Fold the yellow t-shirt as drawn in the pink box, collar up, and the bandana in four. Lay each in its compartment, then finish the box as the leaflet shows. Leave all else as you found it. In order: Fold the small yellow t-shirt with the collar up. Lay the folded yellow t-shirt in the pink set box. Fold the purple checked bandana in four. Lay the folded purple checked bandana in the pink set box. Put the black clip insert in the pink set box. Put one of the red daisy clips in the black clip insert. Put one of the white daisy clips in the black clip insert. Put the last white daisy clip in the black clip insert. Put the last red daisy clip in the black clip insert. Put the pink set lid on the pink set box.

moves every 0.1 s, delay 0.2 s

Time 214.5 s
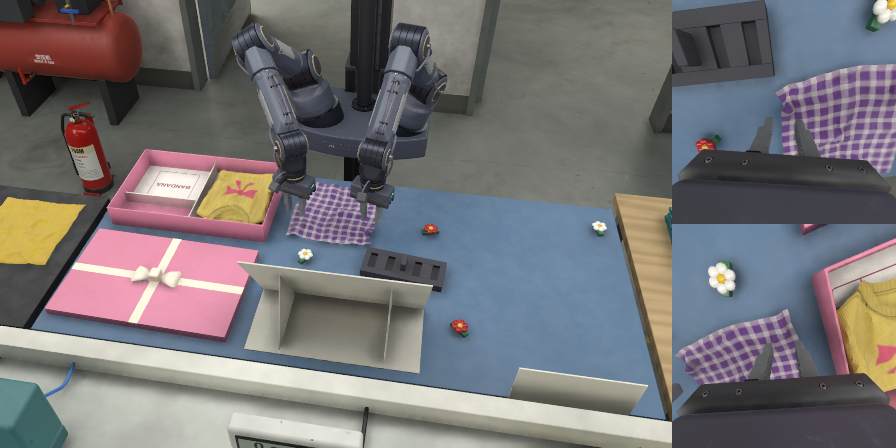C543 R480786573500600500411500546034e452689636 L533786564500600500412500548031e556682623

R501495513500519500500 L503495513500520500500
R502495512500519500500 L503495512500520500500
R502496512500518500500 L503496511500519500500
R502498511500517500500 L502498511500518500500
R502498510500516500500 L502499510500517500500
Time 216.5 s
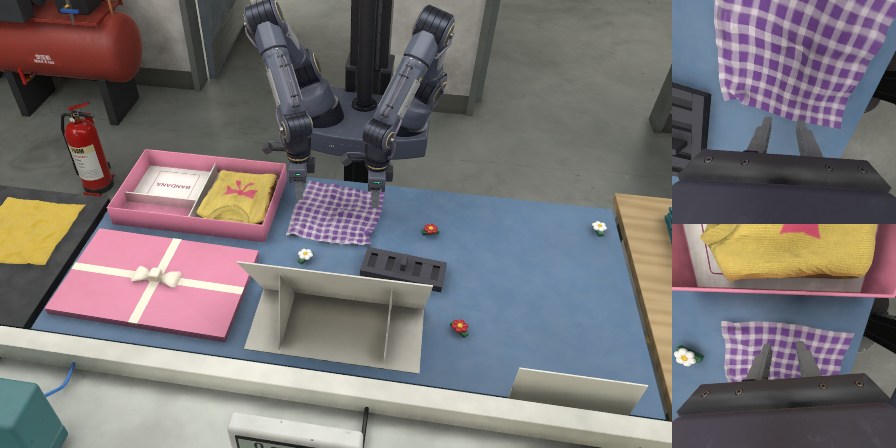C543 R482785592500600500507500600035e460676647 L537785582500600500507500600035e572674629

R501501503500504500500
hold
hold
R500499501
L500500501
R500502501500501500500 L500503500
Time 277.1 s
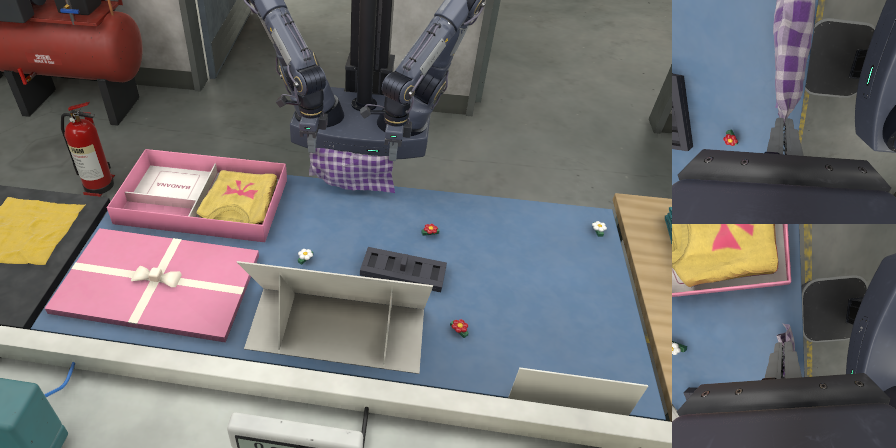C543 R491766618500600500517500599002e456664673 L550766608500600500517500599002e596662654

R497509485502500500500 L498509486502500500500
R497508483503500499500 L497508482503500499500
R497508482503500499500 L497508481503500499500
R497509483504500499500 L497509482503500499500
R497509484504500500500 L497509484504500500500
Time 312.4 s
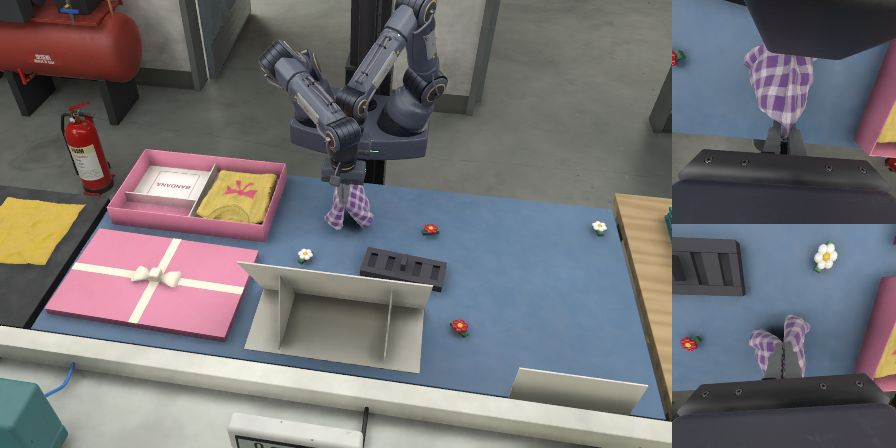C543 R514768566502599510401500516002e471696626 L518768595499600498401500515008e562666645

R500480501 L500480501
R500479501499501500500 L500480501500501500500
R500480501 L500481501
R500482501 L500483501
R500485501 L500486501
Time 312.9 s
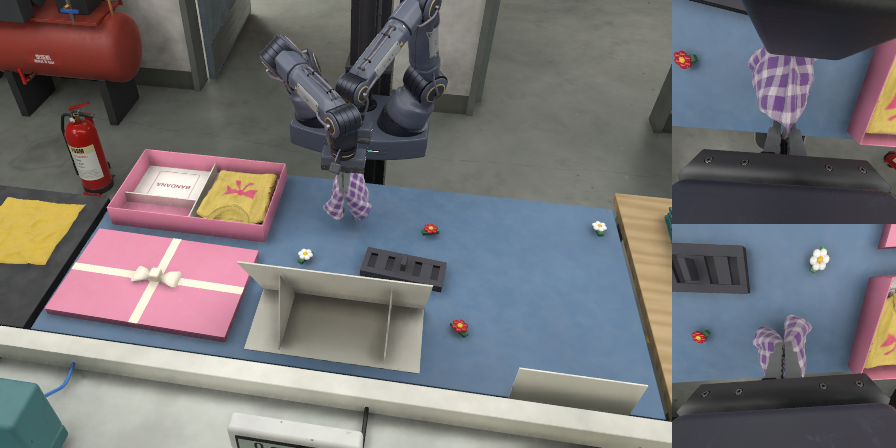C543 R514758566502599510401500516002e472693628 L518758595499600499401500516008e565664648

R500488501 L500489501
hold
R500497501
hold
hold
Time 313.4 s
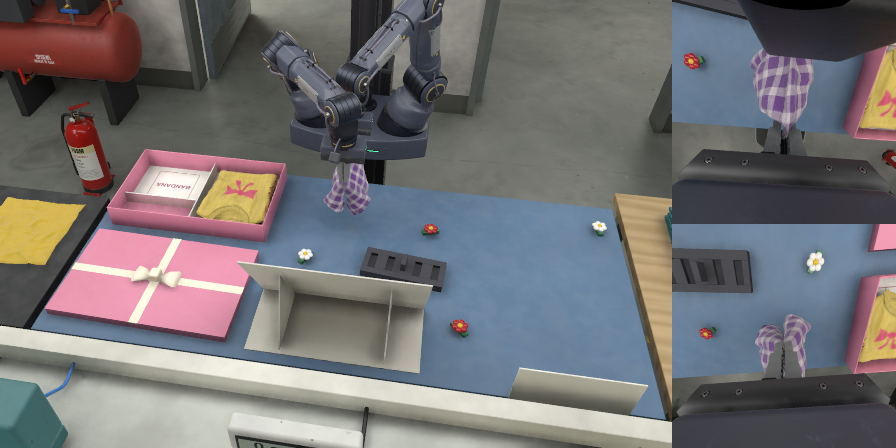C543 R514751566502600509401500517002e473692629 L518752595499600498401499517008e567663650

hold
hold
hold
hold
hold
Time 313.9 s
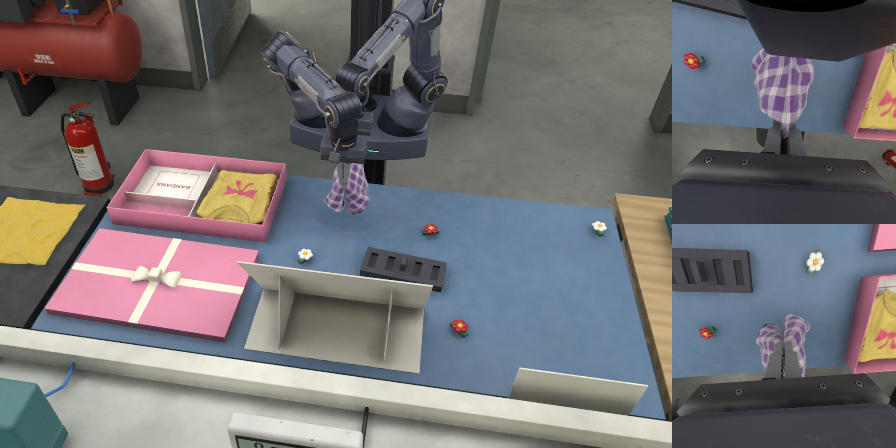C543 R513751566502600510401500517002e473691629 L518752595499600499401499517008e567663650

hold
hold
R500499501499500501500 L500500500498501500500
R500498500497500501500 L500500499496501500500
R499496499494500501500 L500501499494500501500
R499495498492501501500 L499502498492500501500
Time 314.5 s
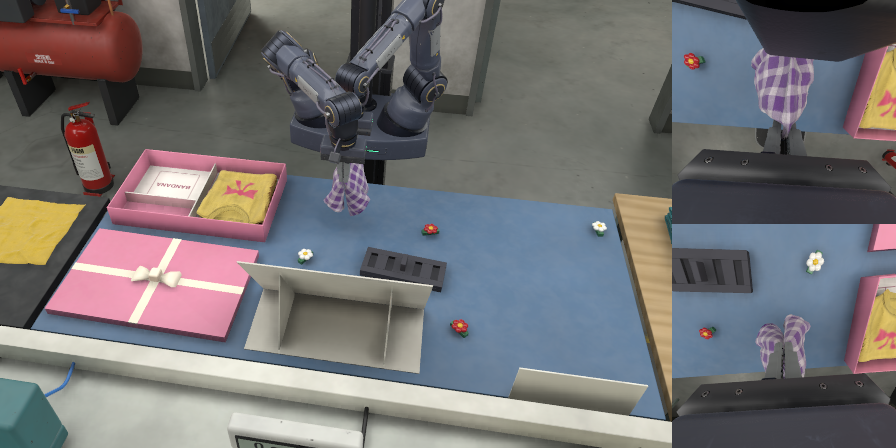C543 R513751566501600509401500517002e473691629 L518752594499600498401500517008e567663650

R499495498491501501500 L499503496491500501500
R500495498491500501500 L499503495490500501500
R499494497491500502500 L500503496490500502500
R500494497491500502500 L500502496490500502500
R500494498491500502500 L500502495491500502500
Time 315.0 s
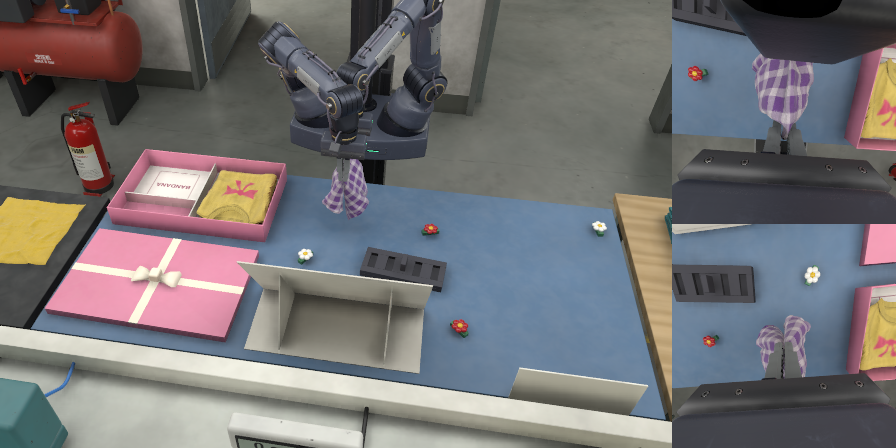C543 R513750565500600496402500517002e471687633 L518754592498599485401501517008e568662653

R499495498490500501500 L498503495490500501500
R499494497490500501500 L499504495490500501500
R499494497491500501500 L498503495490500502500
R500494497491500502500 L499503494491500502500
R500495498491500502500 L499502495492500501500
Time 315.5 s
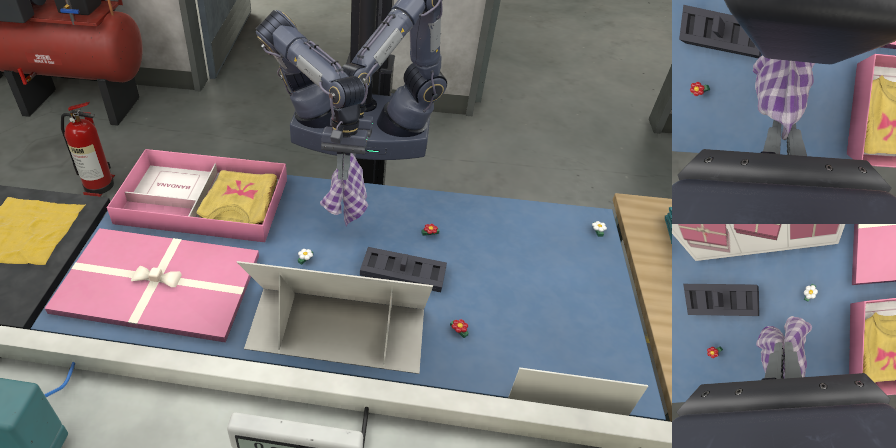C543 R513747563497598480402500517002e469681638 L517756590495595468402501517008e568661657

R500496499493500502500 L500502496493500501500
R500497499495500501500 L500501498495500501500
L500501499
R500499500
hold
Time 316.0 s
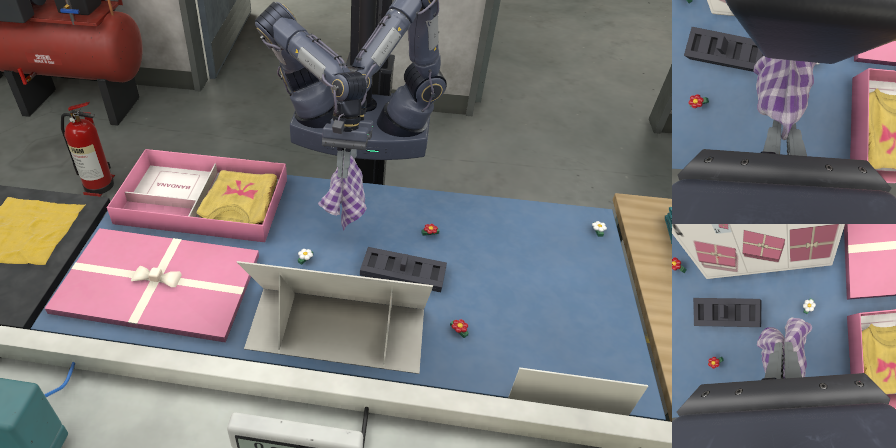C543 R513745562494594467402500517002e469678642 L517757587493589456401501517008e566660660

hold
hold
hold
R500499501
L500499501500500500517
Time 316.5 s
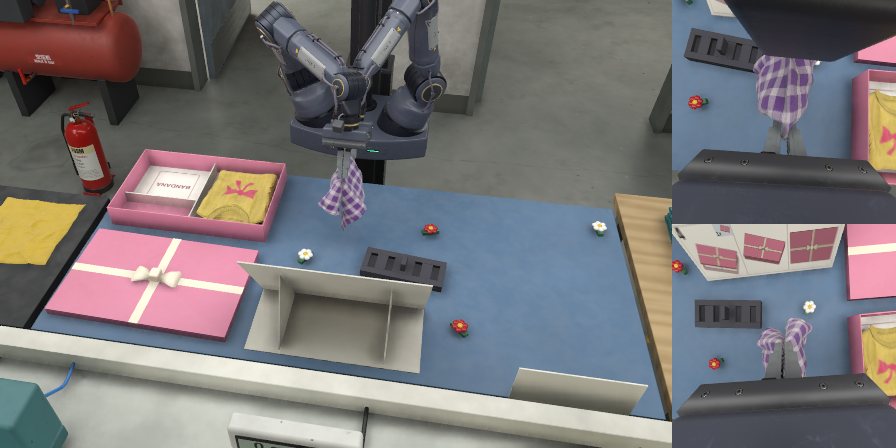C543 R512745561494594467402500517002e468678642 L517757587493589455401501517008e565660660

hold
hold
hold
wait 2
L500499501499500500525
hold
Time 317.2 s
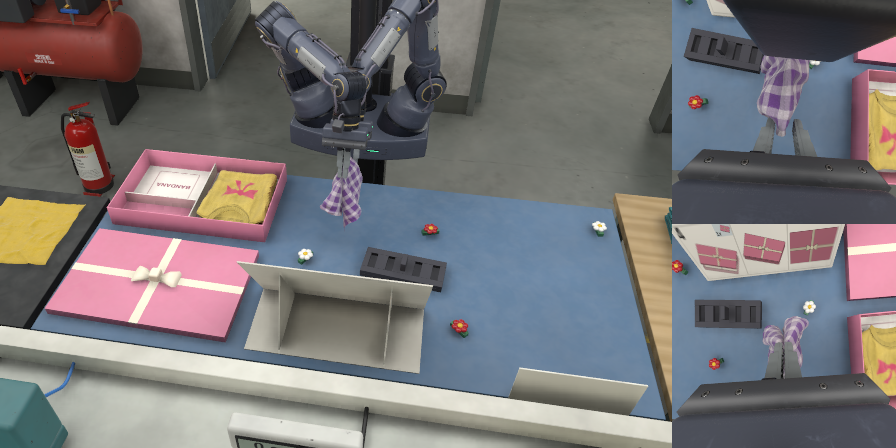C543 R512745561494594467402500517002e468678642 L517757587493589456401501517025e565660660

hold
hold
hold
hold
hold
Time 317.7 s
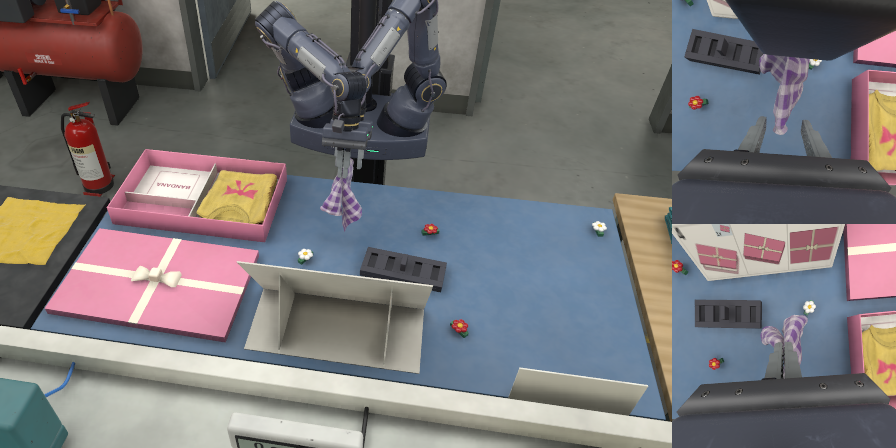C543 R512745561494594467402500517002e468678642 L517757587493589455401501517050e565660661

hold
hold
hold
hold
hold
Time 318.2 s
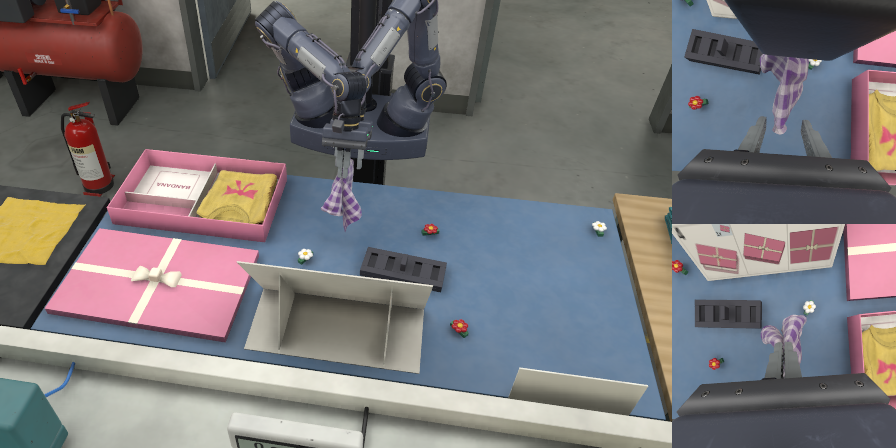C543 R512745561494594467402500517002e468678642 L517757587493589455401501517050e565660661

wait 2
L501498500500500500490
L501495499501500501480
L500494498
L500494499
hold
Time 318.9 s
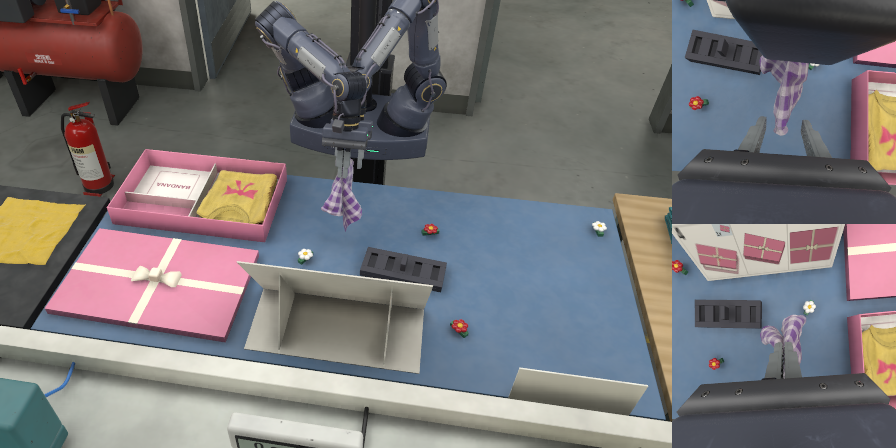C543 R512745561494594467402500517002e468678642 L517756586492589455401500517046e566660660

hold
hold
L500499500500500500494
hold
hold
hold
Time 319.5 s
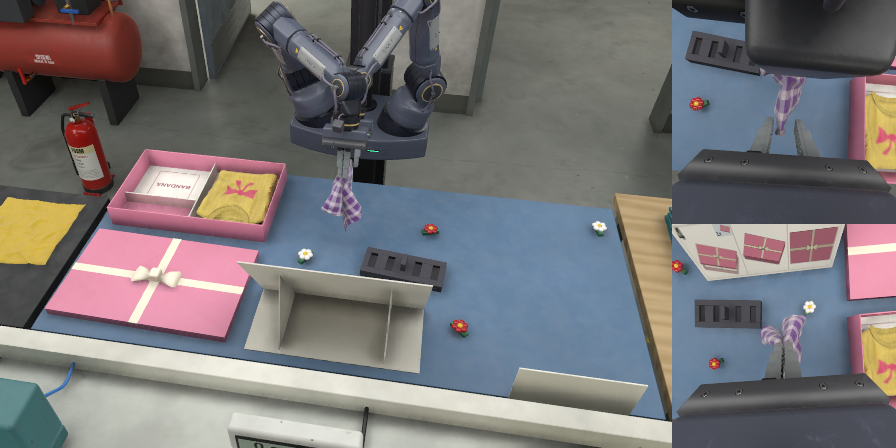C543 R512745561494594467402500517002e468678642 L517755586492589456401500517030e567660660

hold
hold
L500500501500500500495
hold
L500499501500500500495
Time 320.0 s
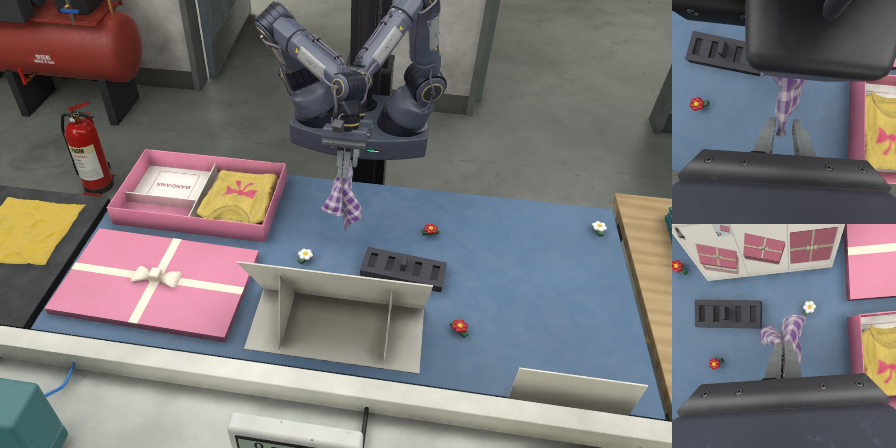C543 R512745561494594467402500517002e468678642 L517755585492589456401500517019e567660660

hold
L500499501499500500493
L500500501499500500493
L500500502500500500495
hold
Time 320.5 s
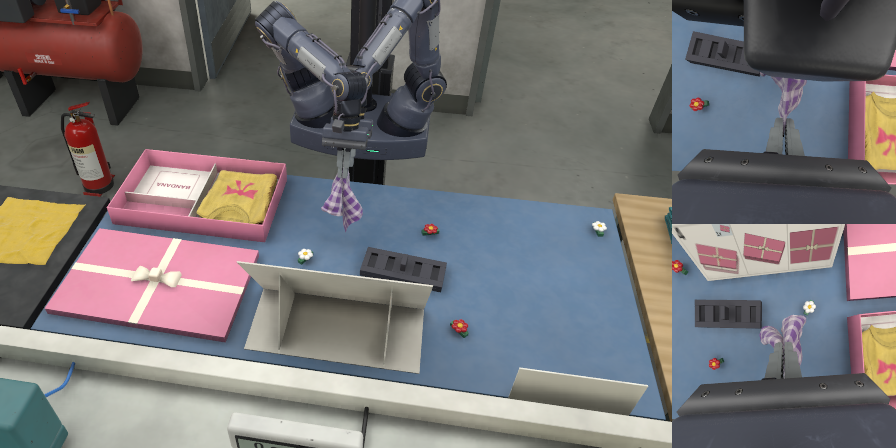C543 R512745561494594467402500517002e468678642 L517755585492589455401500517003e567660660

hold
hold
hold
hold
hold
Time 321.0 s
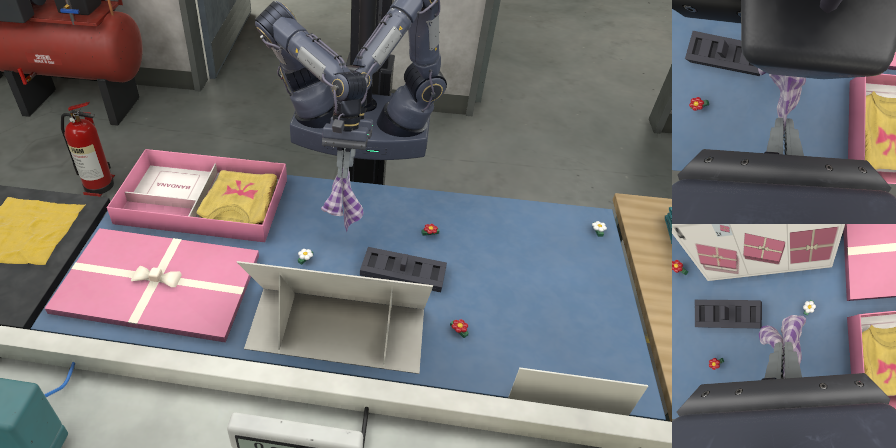C543 R512745561494594467402500517002e468678642 L517755586492589456401500517002e567660660

hold
R498499502501502500500 L500497501501503500500
R495498502503505499500 L500495501503506500500
R491497503505509499500 L500493501504509499500
R489497504506512499500 L500492502506511499500
R488496504507513498500 L499490502506513498500
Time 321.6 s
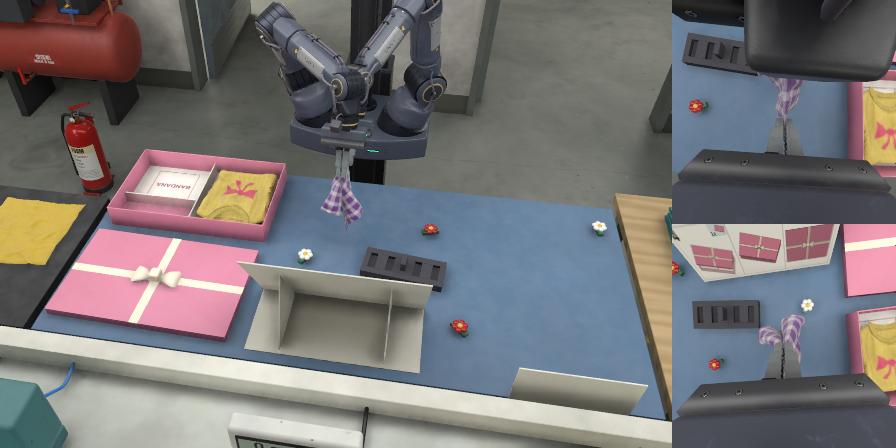C543 R511745562493595469402500522002e468678642 L517754586490590458403500522002e568660659

R488496505507513497500 L499489502506514498500
R486496505507514497500 L498490502506514497500
R486496506507514497500 L498490503507514496500
R487496506507514497500 L499490502507514496500
R487497507507514496500 L499490502506514496500
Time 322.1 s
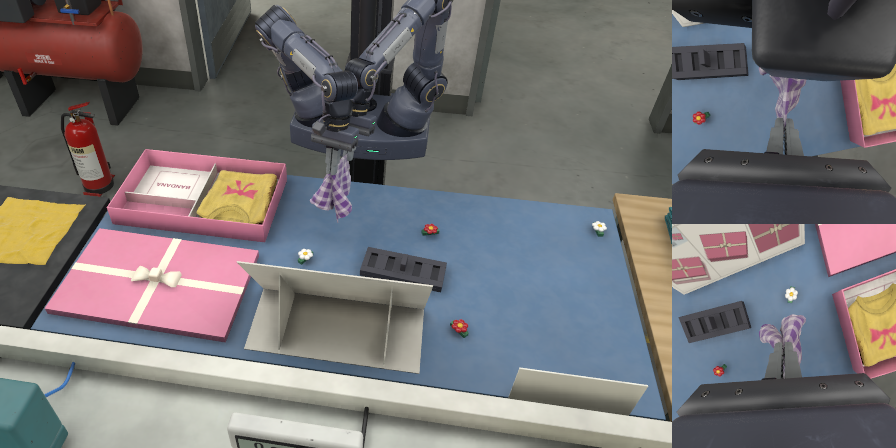C543 R505743564492598483410500544002e468679640 L516749586486595471410500544002e574661655

R487497509507515495500 L499490502506514495500
R487496510507515495500 L498489503506514495500
R489496510506514495500 L498489503506515496500
R489496511506514495500 L499489502505515496500
R490496512506514495500 L500490502505514495500
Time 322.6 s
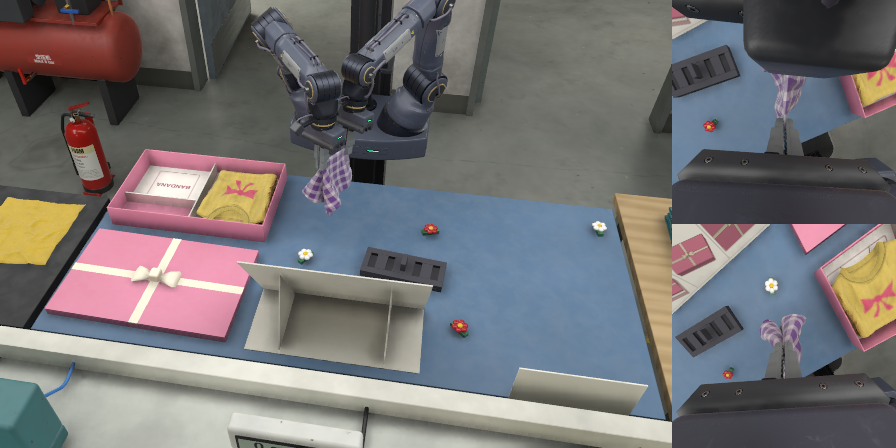C543 R498741567497600497424500565002e466680640 L515744587488598486424500565002e574662650

R490496512506515494500 L499490502505514495500
R490497512505515494500 L499490502505514494500
R491497513505514493500 L499490502505515493500
R492496514504514493500 L499489503504514493500
R493496514504514493500 L499490502503514494500
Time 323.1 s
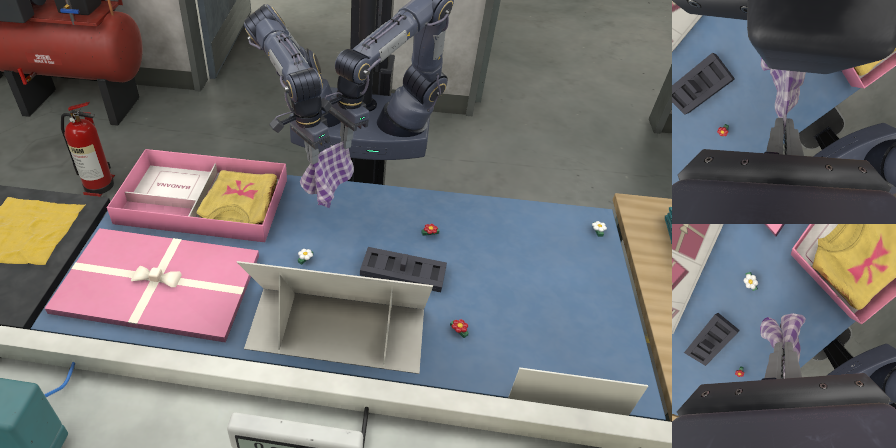C543 R493740573508600506443499582002e461680642 L515739587495600497443499582002e572664645

R494496515503515493500 L499489502502514494500
R495496514502514493500 L499490502502514493500
R495496514501514493500 L499489502502514493500
R496496515502514492500 L499490503502514492500
R497496515503514492500 L499490502502514493500
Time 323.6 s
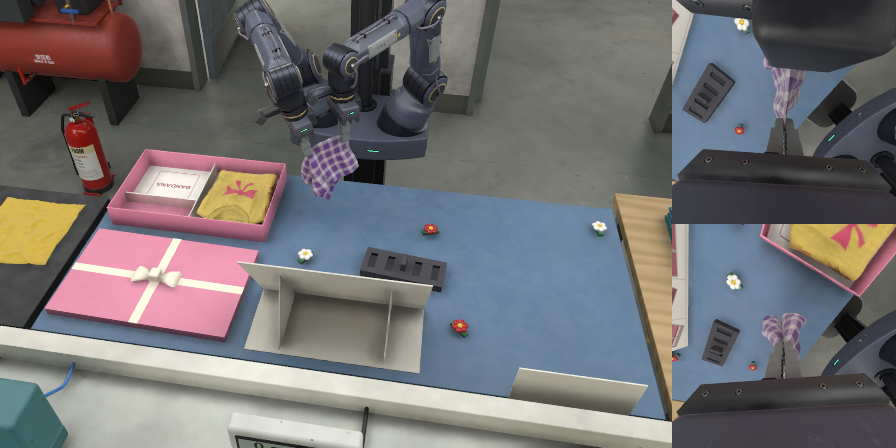C543 R489738579522597507466501594002e454677649 L514734588507600502466500594002e567667642

R499496514503514492500 L499490502502514493500
R500496513503513493500 L500490502501514493500
R501496514502513493500 L500490503501514493500
R501496514501513492500 L500490502500514493500
R502496514500514492500 L499490502500513493500
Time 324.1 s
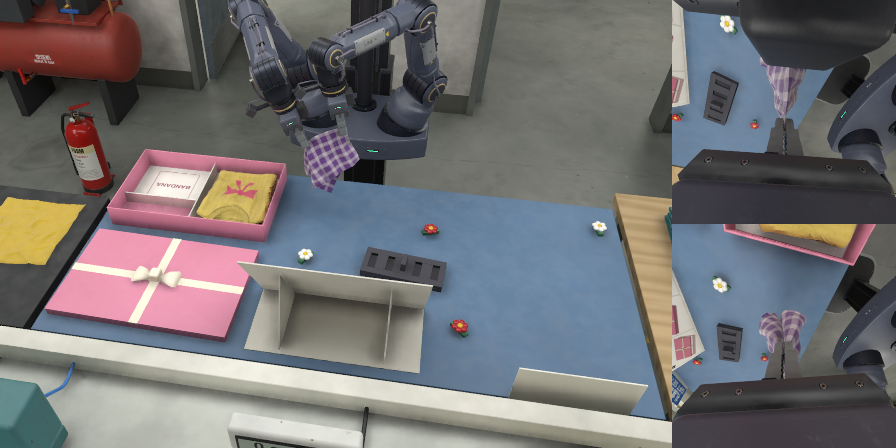C543 R488737586536593505490499599003e449673658 L513729589520598502490500600002e561669640

R502496513500513493500 L499491502500513493500
R502496512499512494500 L500491502499512493500
R502497510499510495500 L501493502499510494500
R502498508499507496538 L500494502499507496500
R501499504499504498500
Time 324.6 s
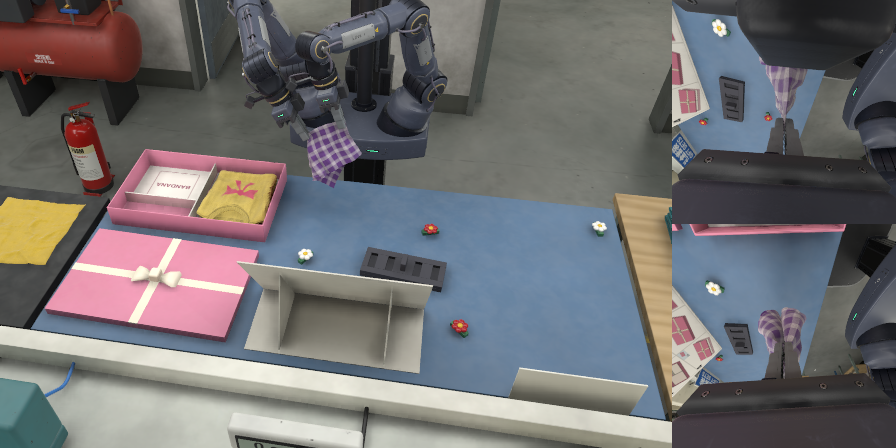C543 R489735592548588494512500599003e446669670 L512724589532595496513500599002e556670640

hold
R501499501500500500500
hold
hold
hold
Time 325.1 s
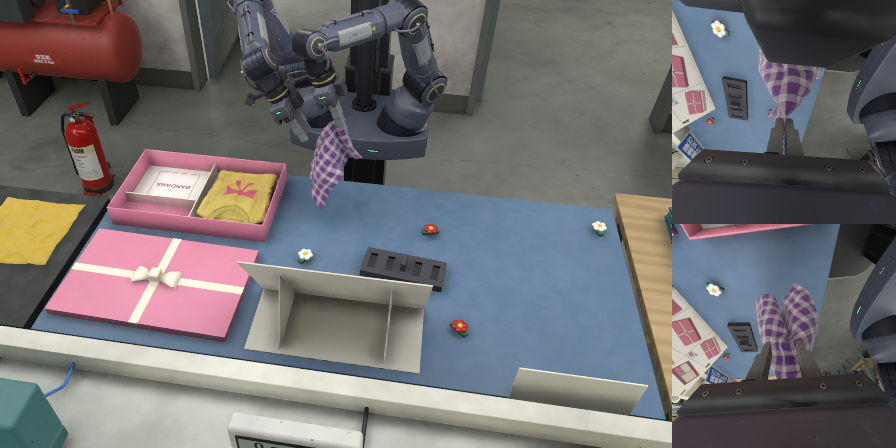C543 R489735594550586491517500598040e446668674 L512724589534594494517500599002e555670640

hold
hold
hold
R502499501 L502499501
hold
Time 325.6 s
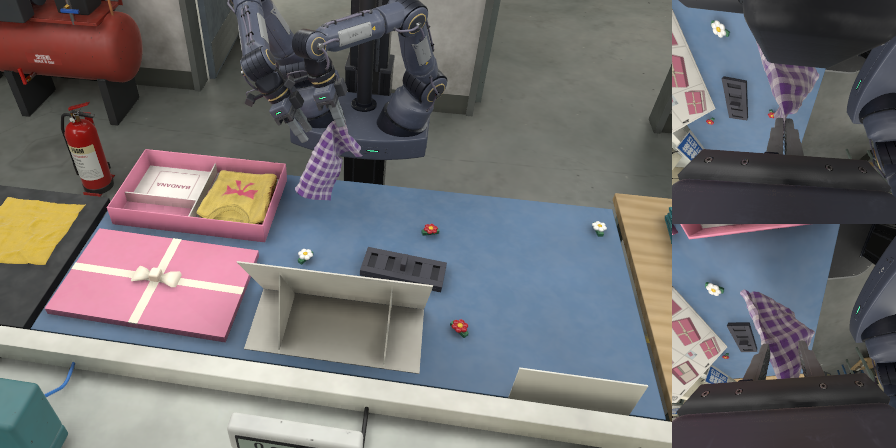C543 R489735594550586492517500599041e446668674 L512724589534594494517500599002e555670640

hold
hold
hold
hold
hold
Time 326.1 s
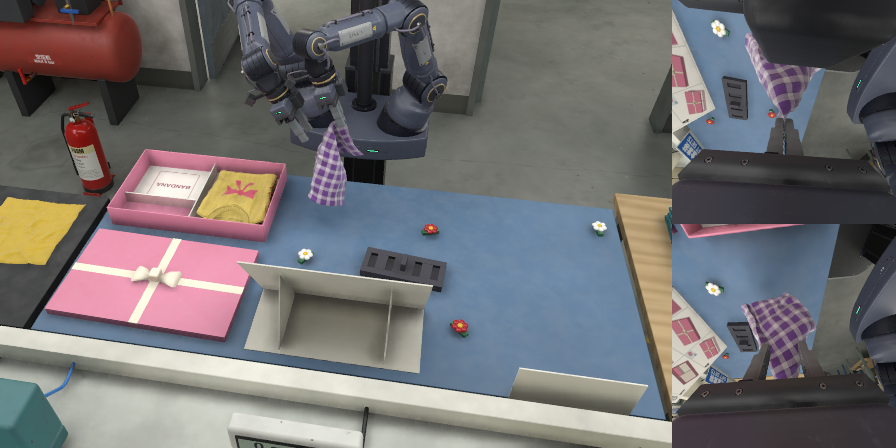C543 R489735594550586492517500599041e446668674 L513723589534594494517500599002e555670640

hold
hold
hold
hold
hold
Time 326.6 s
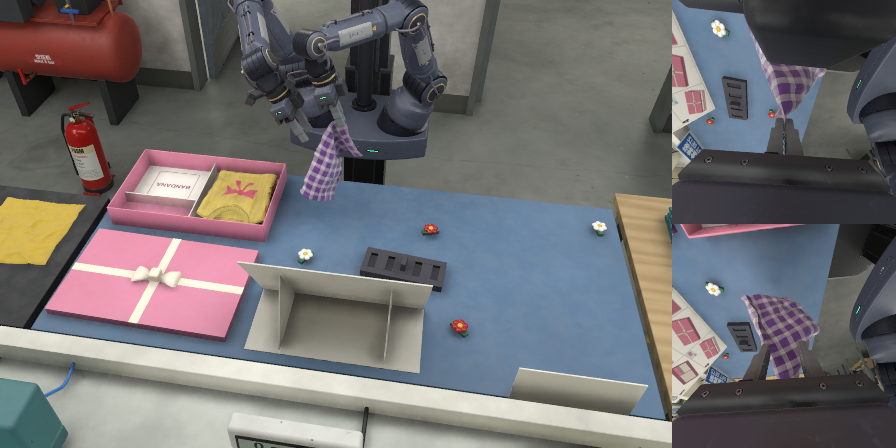C543 R489735594550586492517500599041e446668674 L513723589534594494517500599002e555670640

hold
hold
hold
hold
hold
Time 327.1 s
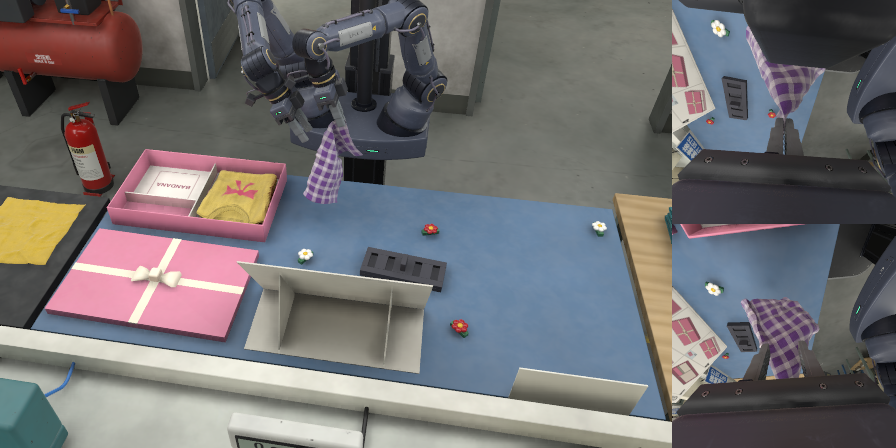C543 R489735594550586492517500599041e446668674 L513723589534594494517500599002e555670640

hold
hold
hold
hold
hold
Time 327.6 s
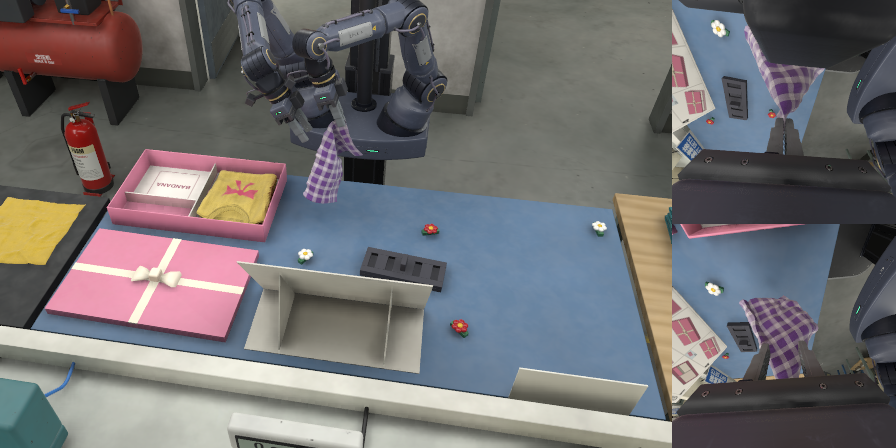C543 R489735594550586492517500599041e446668674 L513723589534594494517500599002e555670640

hold
hold
hold
hold
hold
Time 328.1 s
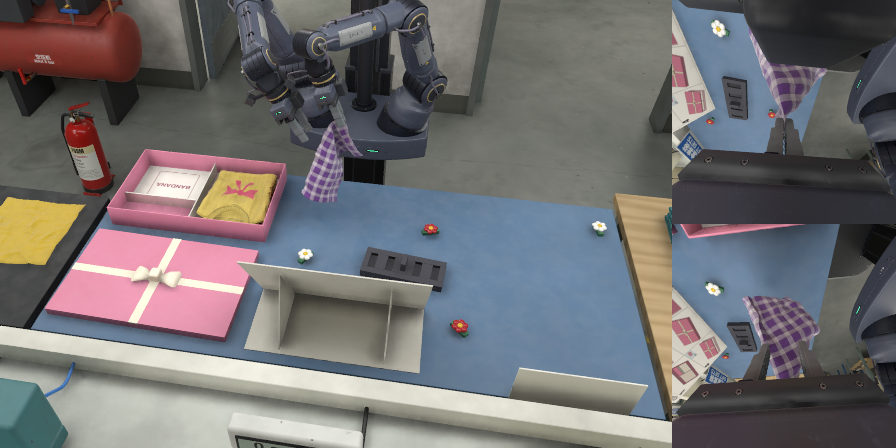C543 R489735594550586492517500599041e446668674 L513723589534594494517500599002e555670640

hold
hold
hold
hold
hold
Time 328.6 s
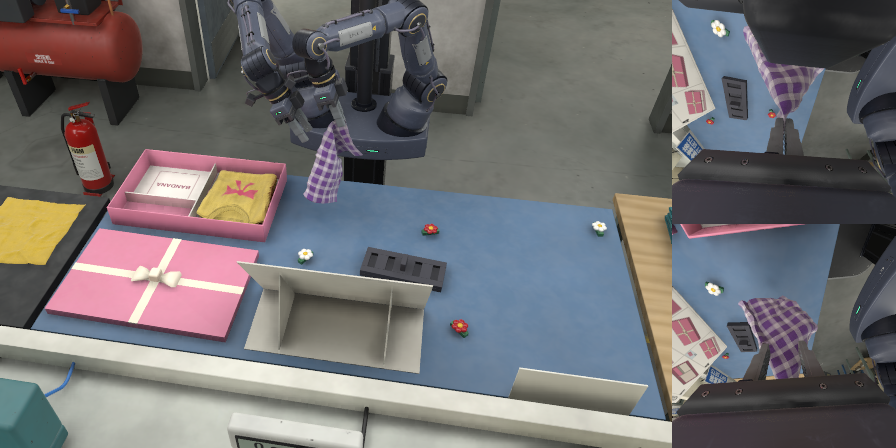C543 R489735594550586492517500599041e446668674 L513723589534594494517500599002e555670640

hold
hold
hold
hold
hold
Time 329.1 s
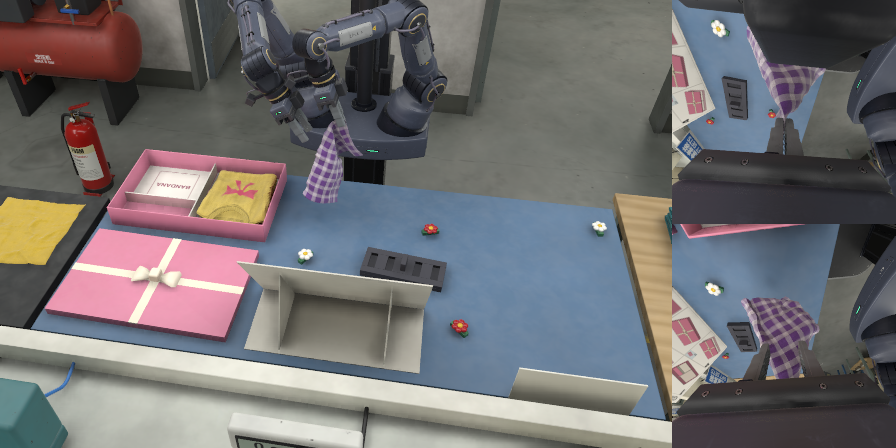C543 R489735594550586492517500599041e446668674 L513723589534594494517500599002e555670640

hold
hold
R495500502500500501500 L498500499
R489500502500500502500 L494500498
R481500502500500503500 L490500497
R477500503501500505497 L489501497500499500500
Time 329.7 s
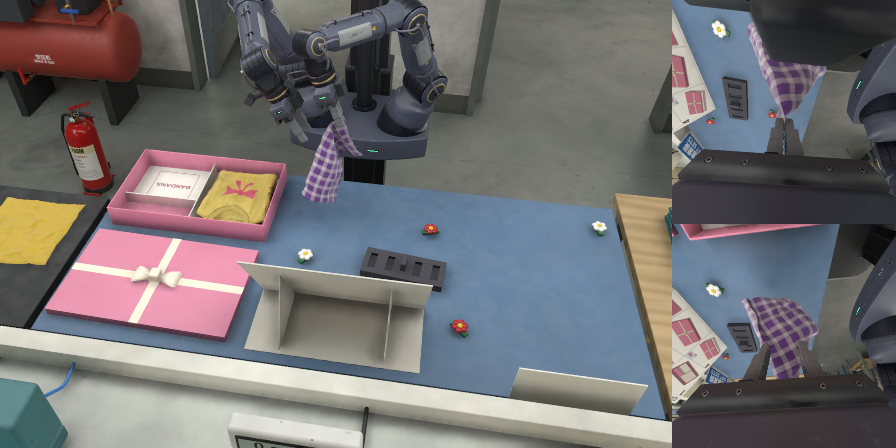C543 R488735594549587492517500599041e446668674 L512724589534594494517500599002e555670640

R476500502501500506500 L490502497499499500500
R478500501501500507500 L492503498499498501500
R480501501501500508500 L495503498499498501500
R482502500501500508500 L497505499499498500500
R484505498501499509500 L500508500499498500500
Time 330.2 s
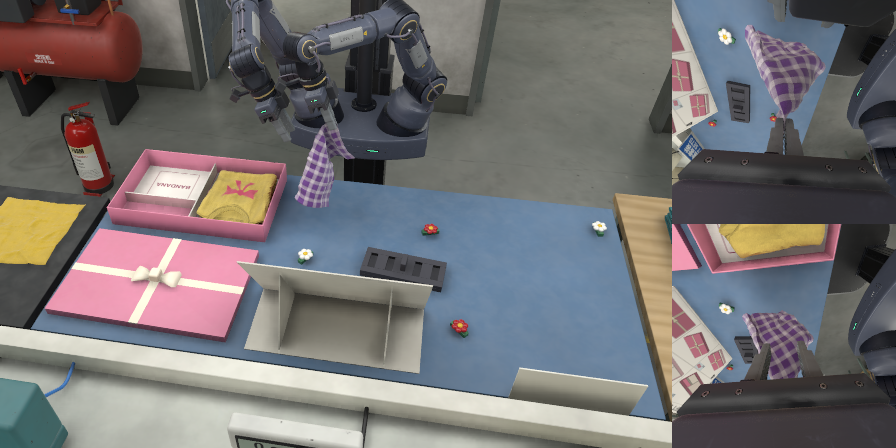C543 R476736594541591493517500599038e445668675 L506725587533594494514501599002e550673638

R486508498502498511497 L504512502499497501500
R489514497502497512500 L509518503499497501500
R492518496501497511500 L512522504499497501500
R496520497500497509500 L513522504499497500500
R499518498500497507500 L514519504499497500500
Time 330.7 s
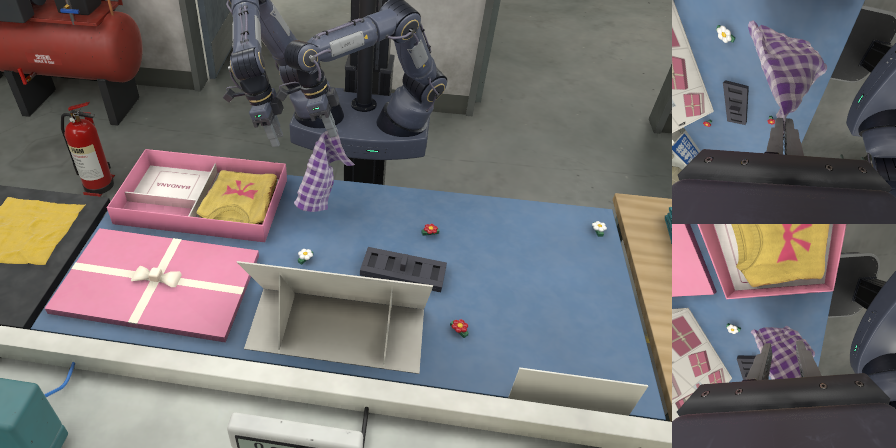C543 R468740593525597496514500599035e446668672 L508731587533594494510502599002e550673638

R502516499500497505500 L515518504499497500500e507495504
R503515499500497504500 L517517504500497501500
R505514499500497503500 L517515504
R506514499500498503500 L519515503500498500500
R507514499500498503500 L519515503500498500500
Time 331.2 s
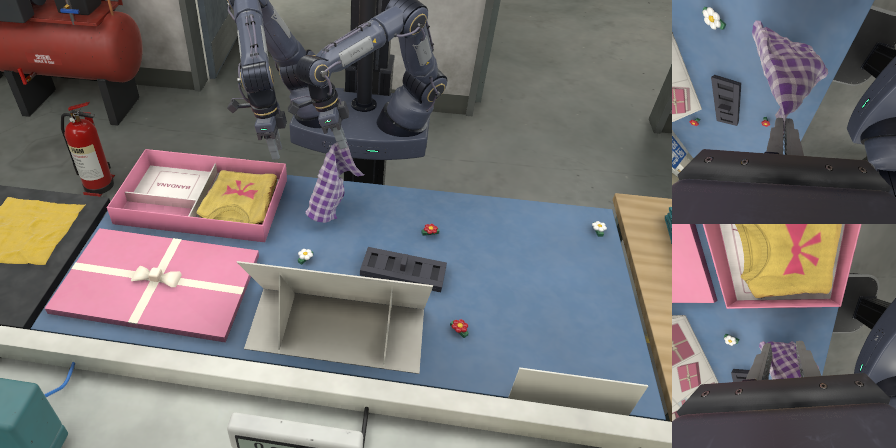C543 R468749591515599498509501600035e447669668 L515741589533594495505503600002e555671640

R507513499500498503500 L520515503501498500500
R508513499500497503500 L520514503501498501500
R508514499 L520515503501498501500
R508514499500498502500 L519514504
R508515499500498502500 L519515504500498500500
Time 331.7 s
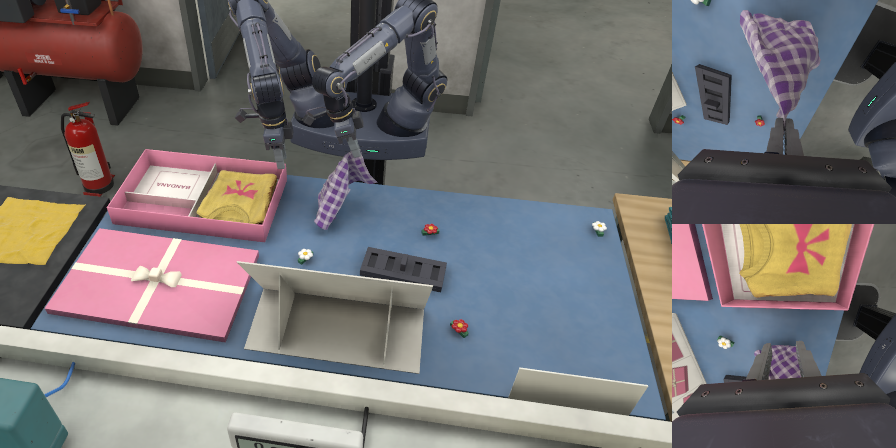C543 R471757590510599499504501600035e448671663 L524749590533594497502502600002e561669640

R509516498500497503500 L517515503
R510517498500497503500 L517516503500498501500
R512517498500497502500 L517516503
R513517498500498502500 L517516503501499501500
R513517498500498502500 L516515503501499501500
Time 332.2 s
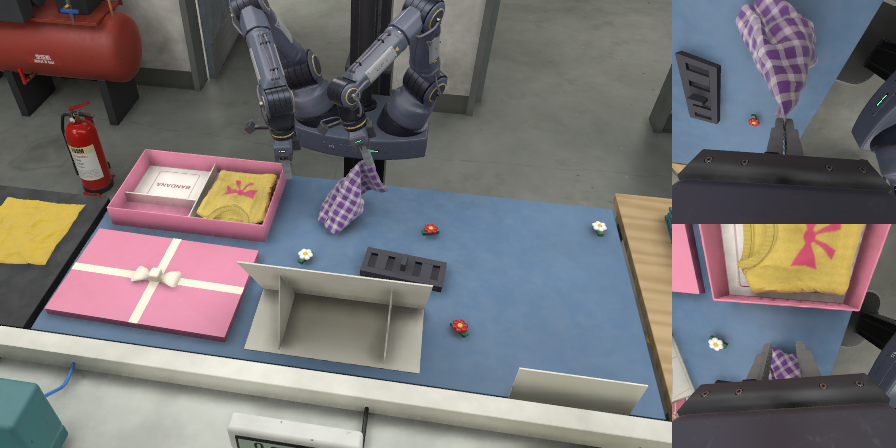C543 R475765589506600499500501600035e450673658 L533758591532595499498502600002e566668640

R514517497500497502500 L517515504
R515518497500497502500 L517516504500499501500
R516519497500498502500 L517516503
R517519497500498502500 L516516503500499501500
R516517497500498502500 L514514503
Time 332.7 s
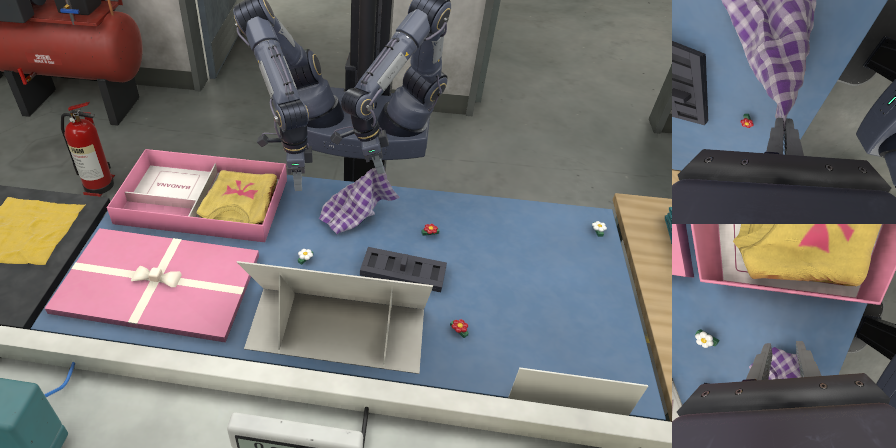C543 R482775587503600500495500600035e453676650 L541766593531595500497501600002e570667639

R514513498500498501500 L512511503500499500500
R510510499500498501500 L509508502500499500500
hold
L502501501
R500499501
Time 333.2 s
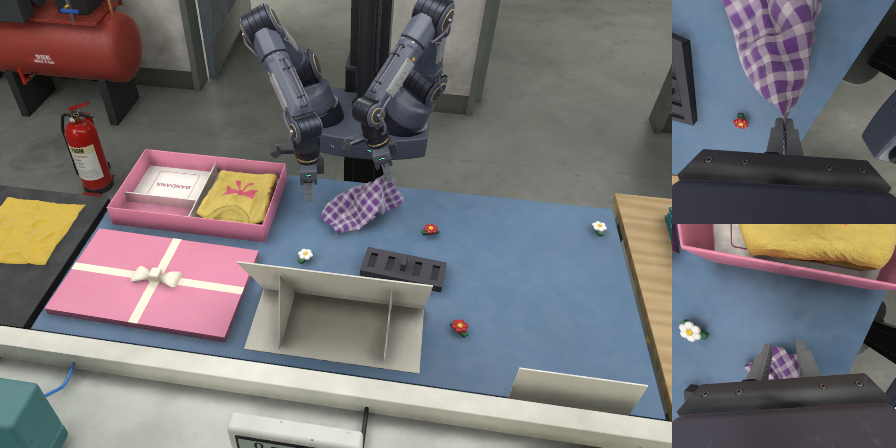C543 R489782586500600500492500600035e458680643 L547772593530595501496501600002e572668638

hold
hold
hold
hold
R499499500 L499499501
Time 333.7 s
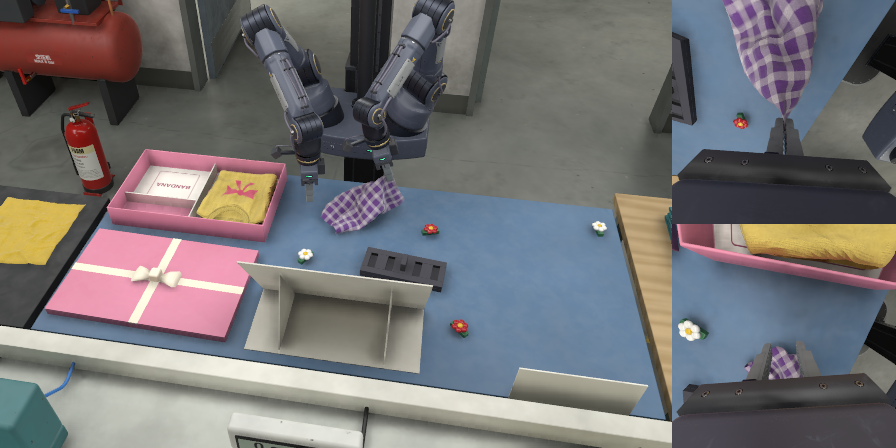C543 R489782586500600500492500600035e458680643 L548772593530595501496501600002e572668638

hold
hold
hold
R503500500500498500500
R505500498499495500500
R508500495499491500500
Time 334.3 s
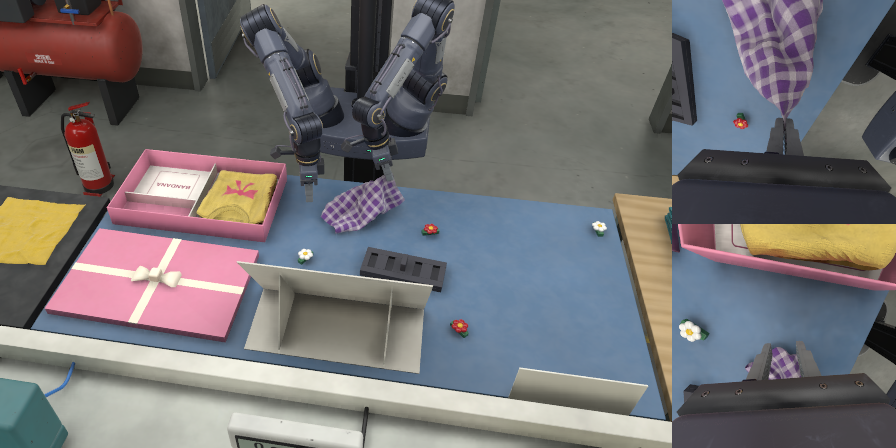C543 R489782586500600500492500600035e458680643 L547772593530595501496501600002e572668638

R510501493500488500500
R512502492500486500500
R512503492500485500500
R512503492500485500500
R513504492500485500500
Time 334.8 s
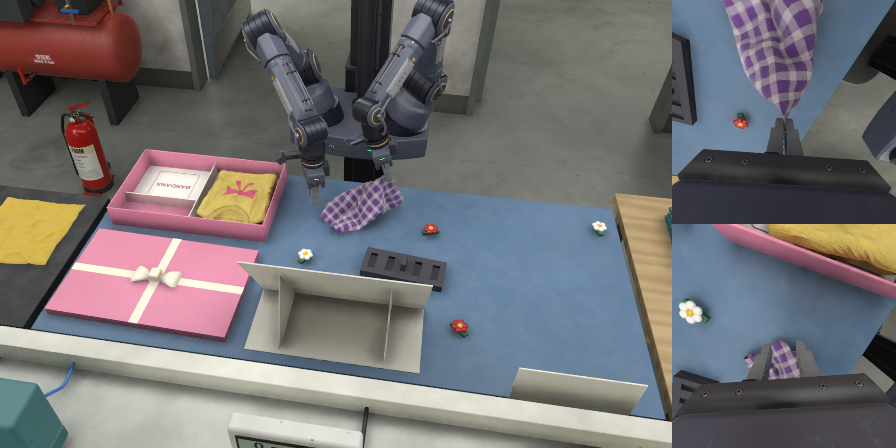C543 R493783583500600500476500597035e459682640 L547772593530595501496501600002e572668638

R513505492499486500500
R513506493499486500500
R513507493500485500500
R513509493500485500500
R513511493500486500500
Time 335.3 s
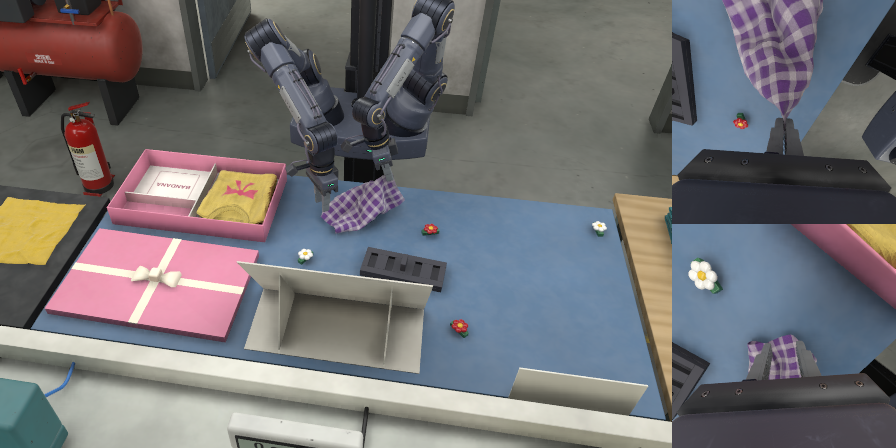C543 R499786578500600500452500588035e461687635 L547772593530595501496501600002e572668638

R513512494500487499500
R510511495500490500500
R506509497499493500500
R504504498499496500500
R501501500
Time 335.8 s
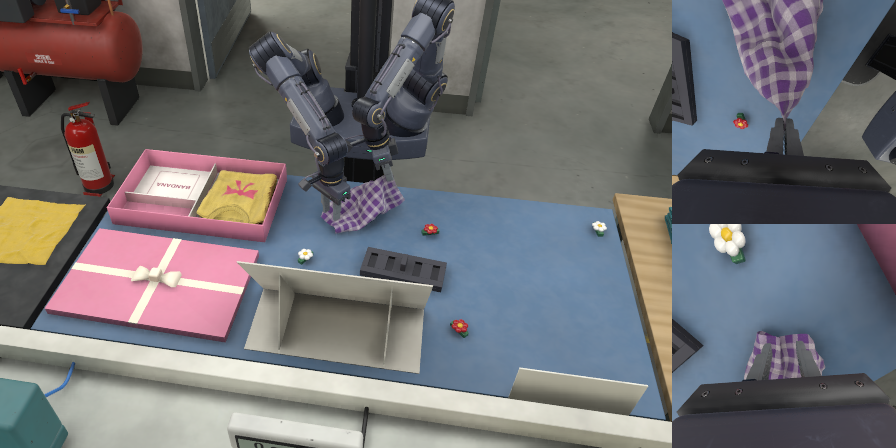C543 R505791575500600501433500574035e464693629 L547772593530595501496501600002e572668638

hold
hold
R503502499504500496494
R506505497507500493500
R505508497506500493500
